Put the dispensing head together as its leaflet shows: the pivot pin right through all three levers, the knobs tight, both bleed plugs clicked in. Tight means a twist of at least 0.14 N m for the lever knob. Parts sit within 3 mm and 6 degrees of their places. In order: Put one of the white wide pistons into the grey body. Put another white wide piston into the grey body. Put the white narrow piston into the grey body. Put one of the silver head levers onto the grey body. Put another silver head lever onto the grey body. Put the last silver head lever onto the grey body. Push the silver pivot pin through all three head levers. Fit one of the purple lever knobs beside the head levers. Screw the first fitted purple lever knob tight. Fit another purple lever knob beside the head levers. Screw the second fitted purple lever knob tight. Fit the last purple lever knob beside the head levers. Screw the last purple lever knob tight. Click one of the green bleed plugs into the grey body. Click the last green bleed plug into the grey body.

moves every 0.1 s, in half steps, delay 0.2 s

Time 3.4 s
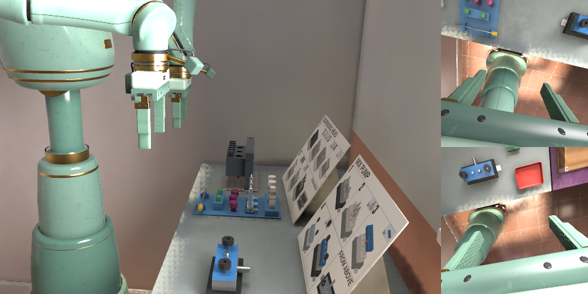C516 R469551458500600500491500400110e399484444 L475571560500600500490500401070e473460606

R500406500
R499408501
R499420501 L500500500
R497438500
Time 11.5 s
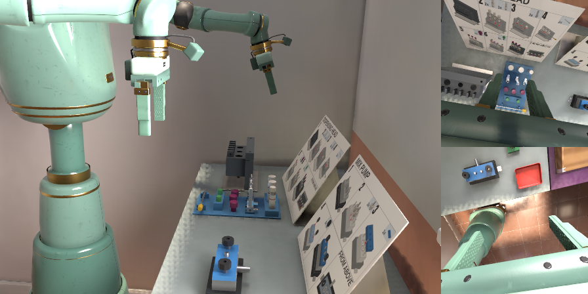C516 R469550457499600500491500400110e400494438 L547558610531595497490500400040e472501655

R499534501e501532499 L500534500e501538501
R499538501e501536499 L500538500e503542500
R500540500e501538499 L499540501e501544501
R500540500e501538499 L499540501e501544501
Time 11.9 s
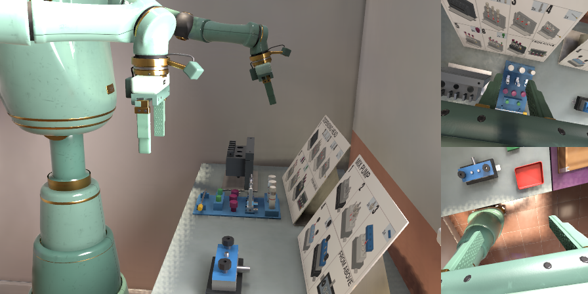C516 R469558457499600500491500400110e400501437 L547566609531595497490500401040e472510655

R499538501e501536499 L500538500e503544500
R499538501e501536499 L500538500e503544500
R500538500e501536499 L500538500e501544501
R500538500e501536499 L499538501e501544501
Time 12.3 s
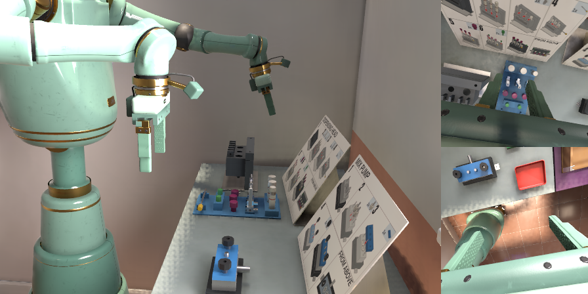C516 R469567458499600500491500400110e400509437 L547575610531595497490500400040e472520655

R500534500e501534499 L497536500e503540503
R497536500e500534497 L497536500e504540501
R497536500e500534497 L500536500e504540501
R500540500e501536499 L500540500e503544500
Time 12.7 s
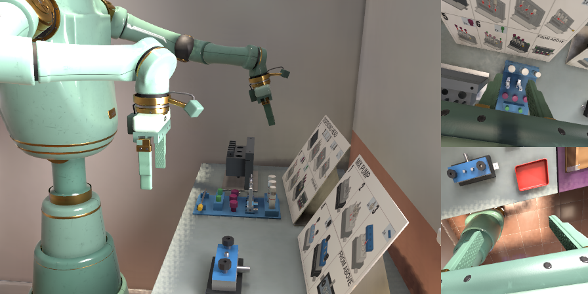C516 R470575457499600500491500400110e400517437 L546584610531595497490500400040e473529656

R501536501e503534497 L500536500e504542501
R500538500e503534497 L500538500e504544501
R499540499e501534499 L500540500e504544501
R497540500e501534499 L499540501e504544501
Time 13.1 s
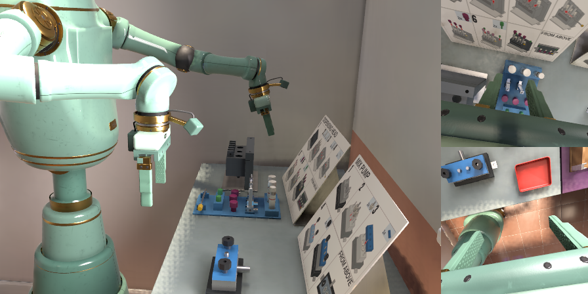C516 R470584457500600500491500400110e400524436 L547592610531595497490500400040e473538657

R499534501e501532499 L499534501501500501500e504540504
R499538501e503534497 L499538501e504544504
R500542500e503536497 L500542500e504548504
R500542500e503536497 L500542500e503550506
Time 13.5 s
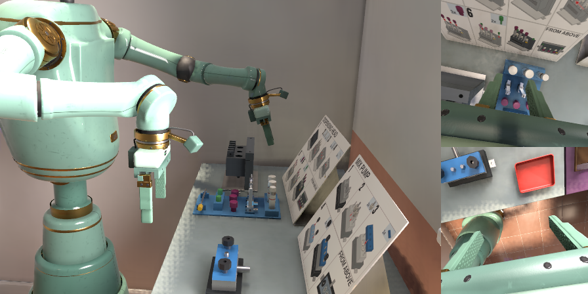C516 R469592457500600500491500400110e401531436 L546600610530595497490500401040e474547657

R500540500e503536497 L500540500e504548507
R499544501e503538497 L499544501e504550507
R499544501e503538497 L499544501e504552507
R500540500e503534497 L499540499e504550507
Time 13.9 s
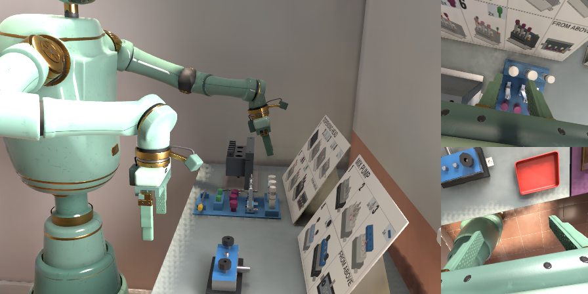C516 R469602457499600500491500400110e401540435 L547610610530595498490501400040e475558658

R499532499e501530496 L500532500e507546507
R500524500e500524497 L500524500e504538507
R499518501e501516499 L500518500e501528504
R499510501e500508500 L500510500499500499500e500516503
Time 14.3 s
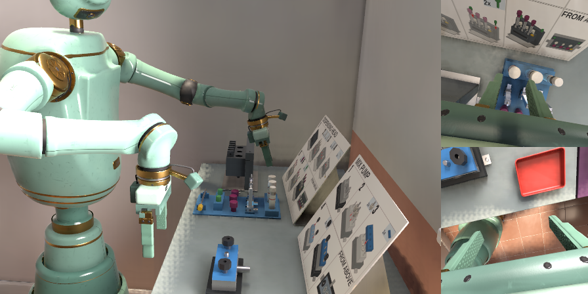C516 R469610457499600500491500400110e401546435 L547618610530595498490501401040e476568660

Le499508501
hold
hold
hold
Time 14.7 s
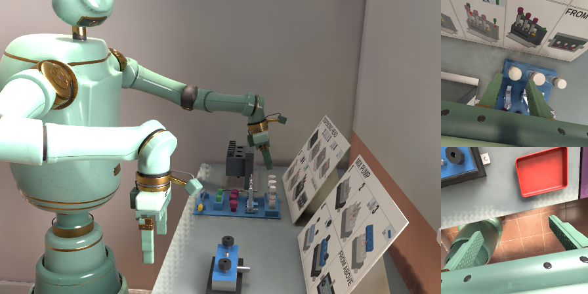C516 R469612457500600500491500400110e401547435 L547620610531595497490500400040e476570660

L501518499
L506536497
L509544497
L511542497500502500500
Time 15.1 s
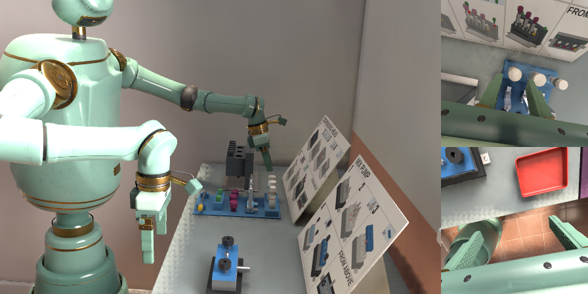C516 R469612458499600500491500400110e401547435 L547623609531595497490500400040e476572659

L511538497
L508532500
L503518500
L500506500
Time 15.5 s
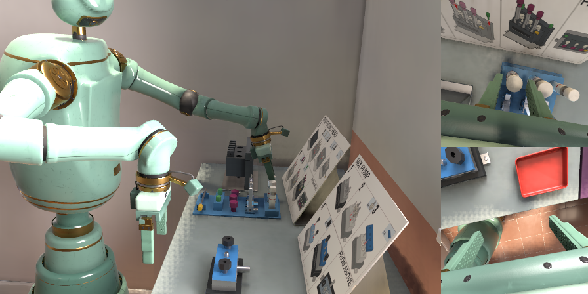C516 R469612457499600500491500400110e401547435 L550632609530595497489500401040e476575655

hold
hold
L500498500500500500460
hold
hold
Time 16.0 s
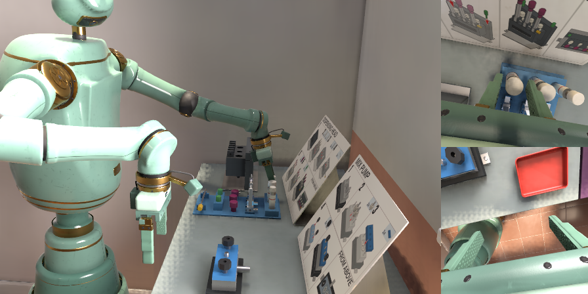C516 R469612457499600500491500400110e401547435 L550633609530595497489500401039e476575655

hold
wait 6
L500468500
L499436501
L494414511
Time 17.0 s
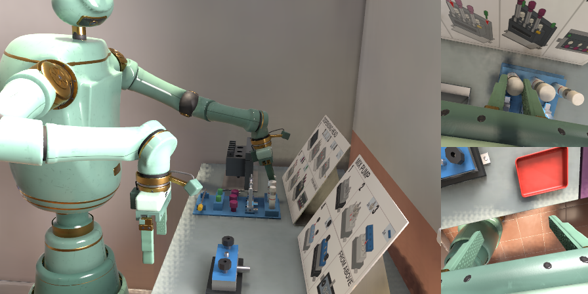C516 R469612457499600500491500400110e401547435 L550632609530595497489500401025e476574655

L490404524
L486398537
L483398548
L478406561
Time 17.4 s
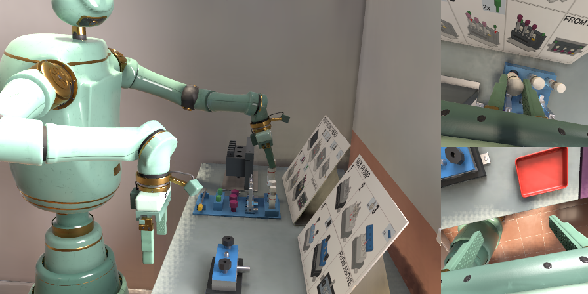C516 R469612457499600500491500400110e401547435 L549613612531595497489500401025e477566663

L473416572
L467436586
L462460599
L462480607
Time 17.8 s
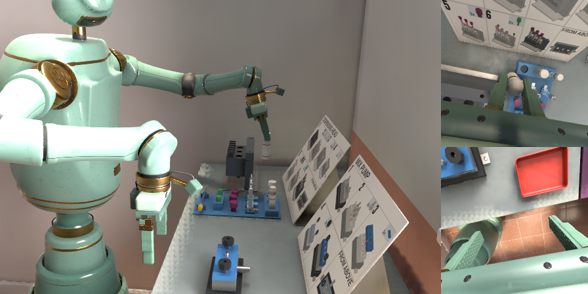C516 R469612457499600500491500400110e401547435 L544594626531595497489500401025e472558676

L461494609
L460498610
R499500499 L460500610
L460502610
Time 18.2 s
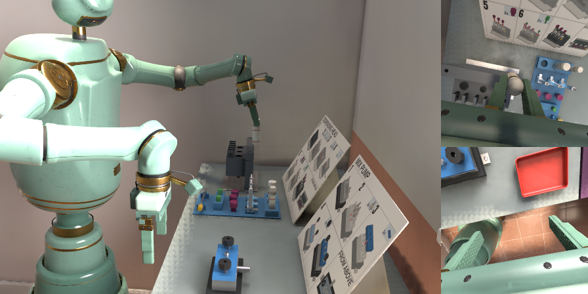C516 R469612458499600500491500400110e401547435 L536591648531595497489500401025e459555692

L464508603501500499500
L473524580
L483536551
L493526524
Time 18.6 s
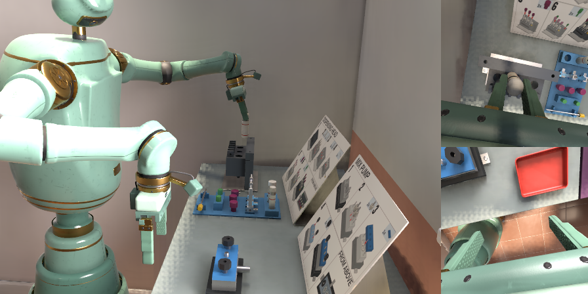C516 R469612457499600500491500400110e401547435 L528592671531595497489500401025e444552702

L499508507
hold
hold
L497518500
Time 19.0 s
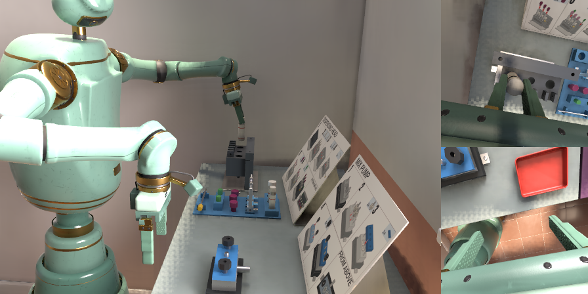C516 R469612457499600500491500400110e401547435 L527597675531595497489500401025e442552703

L496536499500500503500
L496538499
L497532500
L497532500
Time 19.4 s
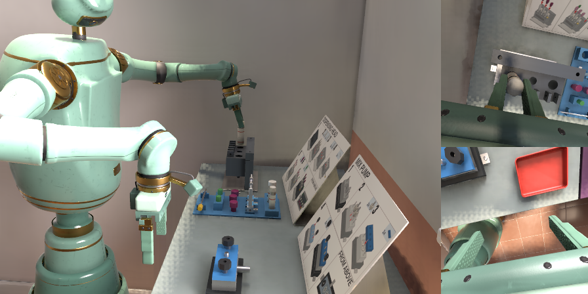C516 R469612457499600500491500400110e401547435 L526603675530595497489500401025e442554703

L500538500
L500550500
L499558501
L497550500
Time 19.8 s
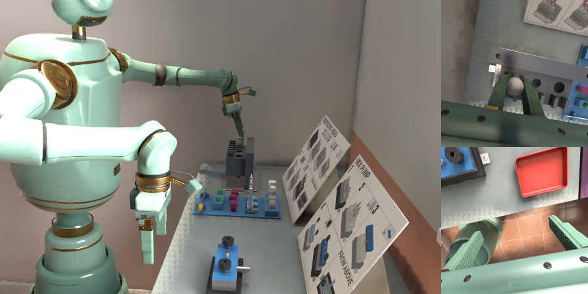C516 R469612457499600500491500400110e401547435 L526612675530595497489500401025e442556702

L497534500
L500516500
L500504500
hold
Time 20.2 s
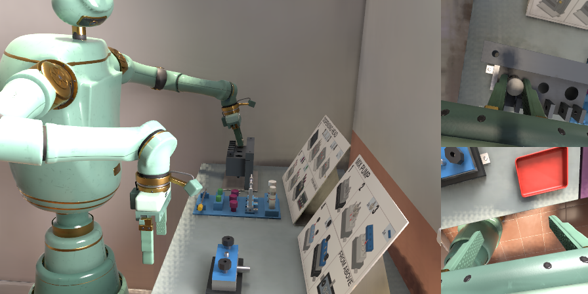C516 R469612457499600500491500400110e401547435 L526620675530595497489500401025e442559701

hold
L497500500500500500516
hold
L500500500
hold
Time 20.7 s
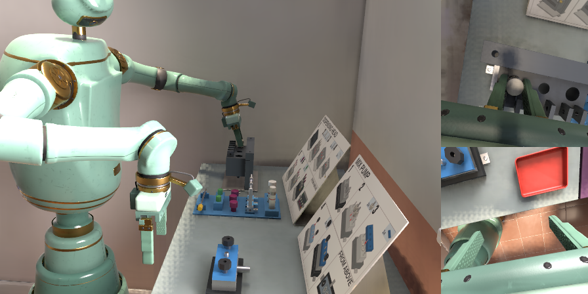C516 R469612457499600500491500400110e401547435 L526620675530595497489500401041e442559701

hold
hold
L497472500
L497446494
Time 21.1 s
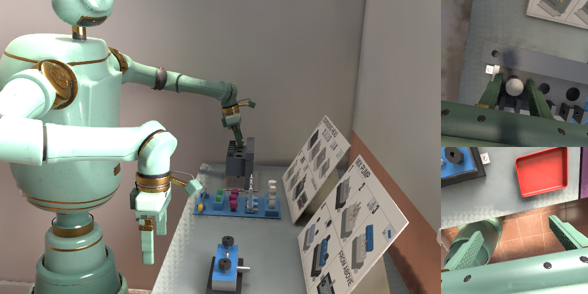C516 R469612457499600500491500400110e401547435 L526620675530595497489500401041e442559701

L505448465
L515464429
L525482408
L528492403
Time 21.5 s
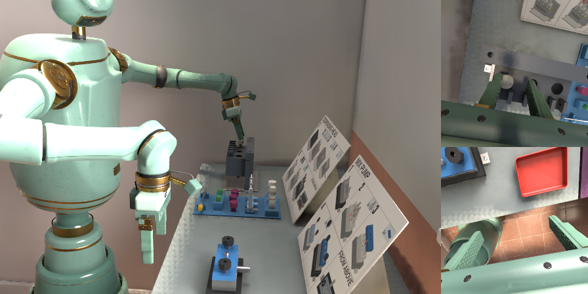C516 R469612457499600500491500400110e401547435 L527610668530595497489500401041e445558700

L526498398
L525498400499498499500
L525500400
L528502400
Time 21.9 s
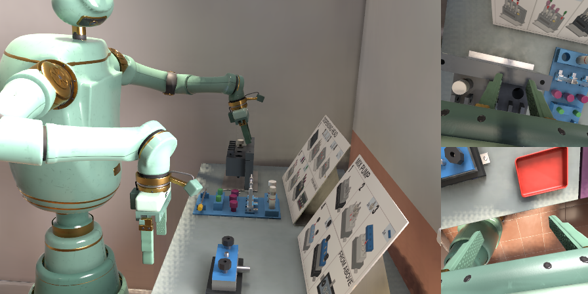C516 R469612457499600500491500400110e401547435 L533609646530595497490500401041e458563690

L526506398
L525512400
L525520403
L525528405
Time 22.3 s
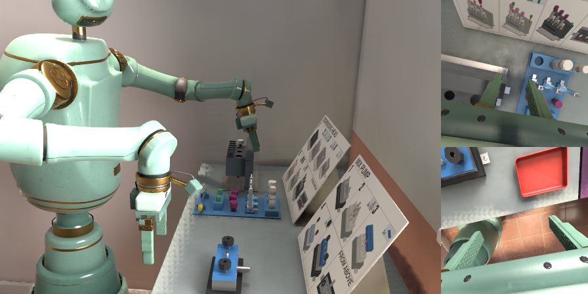C516 R469612457499600500491500400110e401547435 L539611624530595497490500400041e469567675

L523536407
L520542412
L518536427
L512528446
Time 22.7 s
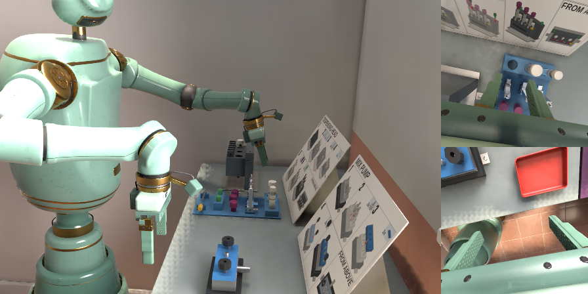C516 R469612457499600500491500400110e401547435 L544619604530595497490500400041e477571658

L504516470
hold
hold
hold
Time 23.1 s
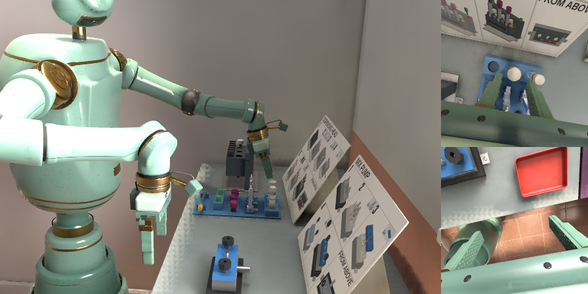C516 R469612457499600500491500400110e401547435 L545622596530595497490500400041e478573650

hold
hold
L508520500
L516540499499502499500
L516546499
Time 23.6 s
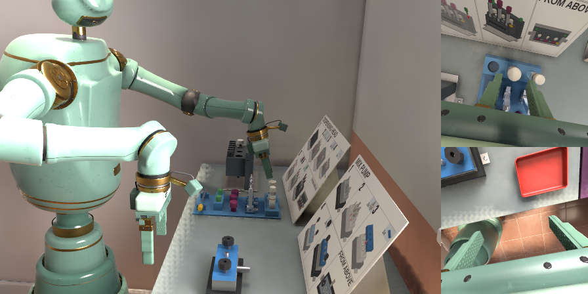C516 R469612457499600500491500400110e401547435 L546623597531595497490500400041e478573650

L514540500
L507524501
hold
hold
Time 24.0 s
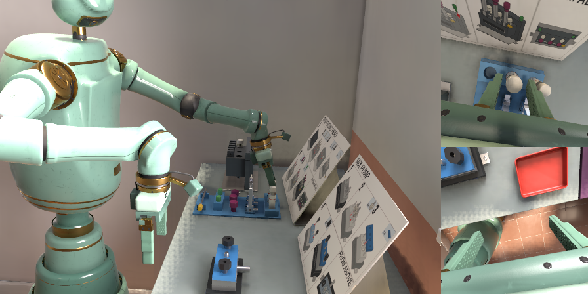C516 R469612457499600500491500400110e401547435 L549632596531595496489499401041e478576646

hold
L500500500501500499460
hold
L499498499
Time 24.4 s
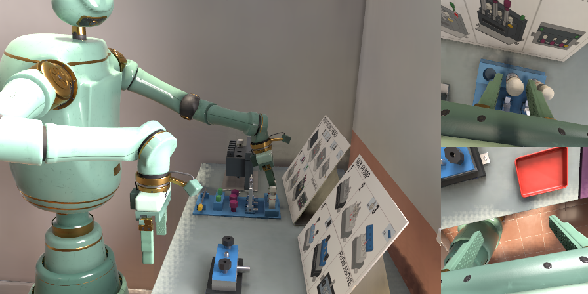C516 R469612457499600500491500400110e401547435 L549633597531595497489500401029e478576646

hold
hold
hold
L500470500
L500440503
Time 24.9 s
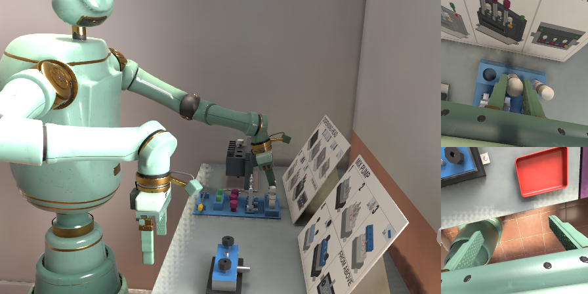C516 R469612457499600500491500400110e401547435 L549633596531595497489500401025e478576646

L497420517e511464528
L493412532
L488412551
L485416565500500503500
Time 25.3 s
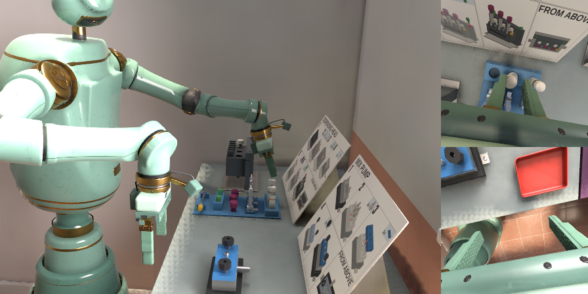C516 R469612457499600500491500400110e401547435 L548617600532595497489500401002e479570652

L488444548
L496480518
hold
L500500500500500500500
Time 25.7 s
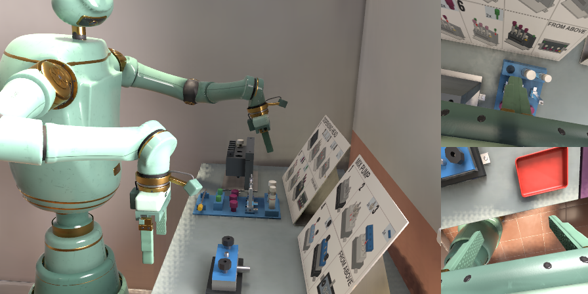C516 R469612457499600500491500400110e401547435 L546606609531595496489500401000e478565661

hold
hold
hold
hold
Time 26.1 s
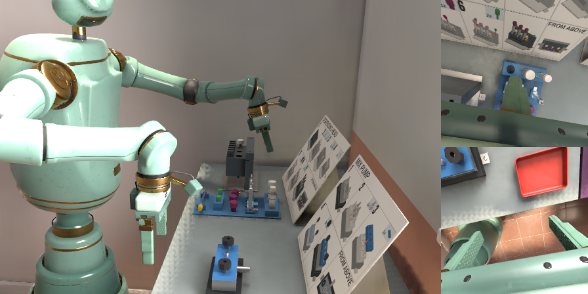C516 R469612457499600500491500400110e401547435 L546606609531595496489500401000e478565661

hold
hold
L497518486500500500540
L499538470
L498556458501498501500
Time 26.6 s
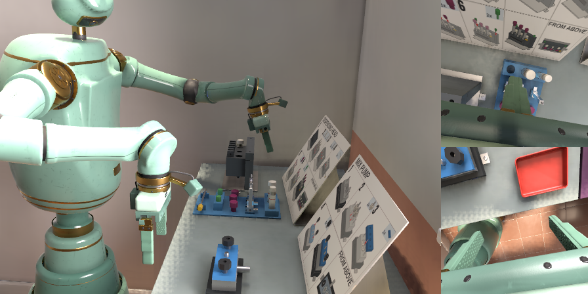C516 R469612457499600500491500400110e401547435 L546607608531595496489500401016e478566660

L496562453503498500500
L495556458
L497540469
L497524483
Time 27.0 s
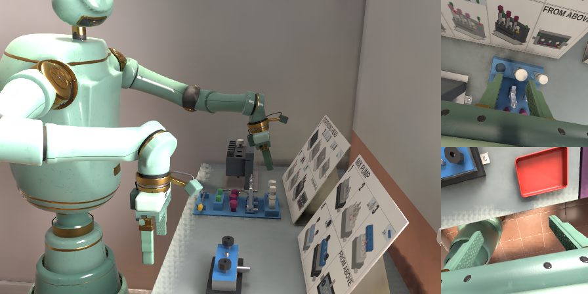C516 R469612457499600500491500400110e401547435 L546619598531595498490501401040e479571652

L497508494500500500500
hold
hold
L507518501499500499500
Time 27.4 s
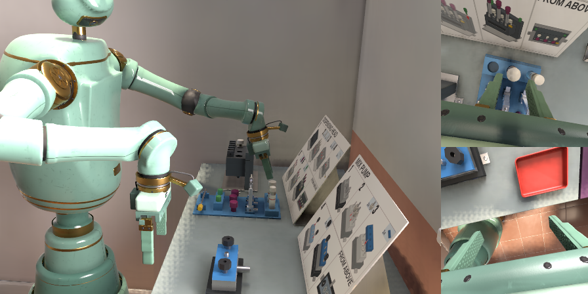C516 R469612457499600500491500400110e401547435 L545623596530595498490501401040e479572650

L516538502
L516546502
L511540500
L506522500499500499500
